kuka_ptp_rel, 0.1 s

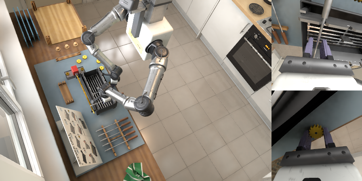R joints 71 -5 -127 103 -124 69 -32, 280 69 851, 13 -6 -99, -41 -91 0, 39. L joints 86 50 -117 116 74 -64 70, 427 240 970, 0 0 -100, 0 -100 0, 24. Torso joints 467. Base. Camera 757 857 2454, -34 -35 -87, -87 46 16

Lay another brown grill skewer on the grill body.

R: PTP_REL {A1 0.62, A2 0.14, A3 0.43, A4 0.78, A5 0.43, A6 0.39, A7 0.11}
R: GRIP(0.0)
L: PTP_REL {A1 0.58, A2 0.27, A3 0.28, A4 0.46, A5 0.54, A6 -0.55, A7 -0.12}
